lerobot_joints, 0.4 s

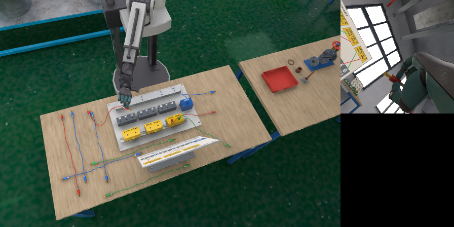R joints 28 75 74 -18 34 -2, 741 -311 1099, 83 -47 -30, 42 16 90, 0, tips 19 36 104, 20 58 104, 7 32 70, -8 29 64, -17 30 57. Torso joints 708. Base. Camera 1344 -370 2276, -38 23 -90, 35 93 9
{"j1.pos": 27.5, "j2.pos": 74.9, "j3.pos": 74.2, "j4.pos": -17.9, "j5.pos": 34.0, "j6.pos": -1.9, "grip.pos": 0, "thumb_x.pos": 18.5, "thumb_y.pos": 36.0, "thumb_z.pos": 104.2, "index_x.pos": 20.2, "index_y.pos": 58.4, "index_z.pos": 104.3, "middle_x.pos": 6.8, "middle_y.pos": 32.3, "middle_z.pos": 70.2, "ring_x.pos": -7.8, "ring_y.pos": 29.0, "ring_z.pos": 64.1, "little_x.pos": -17.4, "little_y.pos": 30.5, "little_z.pos": 56.9, "t1.pos": 708.2, "forward.pos": 0.0, "left.pos": 0.0, "turn_left.pos": 0.0}

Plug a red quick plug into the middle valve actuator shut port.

{"j1.pos": 25.8, "j2.pos": 76.6, "j3.pos": 84.2, "j4.pos": -47.7, "j5.pos": 27.7, "j6.pos": 7.5, "grip.pos": 0, "thumb_x.pos": 18.3, "thumb_y.pos": 43.3, "thumb_z.pos": 98.6, "index_x.pos": 20.2, "index_y.pos": 51.3, "index_z.pos": 100.5, "middle_x.pos": 6.8, "middle_y.pos": 32.2, "middle_z.pos": 70.1, "ring_x.pos": -8.5, "ring_y.pos": 29.4, "ring_z.pos": 63.4, "little_x.pos": -16.2, "little_y.pos": 30.8, "little_z.pos": 58.2, "t1.pos": 708.2, "forward.pos": -0.2, "left.pos": 0.0, "turn_left.pos": 0.0}
